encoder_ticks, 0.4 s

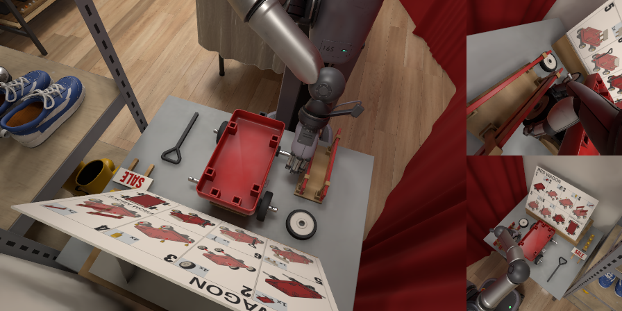R joints 132 29 48 113 95 61 -98, 466 -57 64, -26 -1 -96, 95 -15 -26, 65, tips 12 2 105, 17 79 106, 3 79 105, -10 75 103. Torso joints 650. Base. Camera 846 -149 653, -50 -11 -86, -21 98 0
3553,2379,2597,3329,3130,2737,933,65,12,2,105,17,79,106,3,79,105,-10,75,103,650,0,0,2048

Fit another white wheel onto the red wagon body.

3539,2374,2587,3333,3109,2721,950,50,12,27,104,17,64,106,4,69,105,-11,75,103,650,0,0,2048
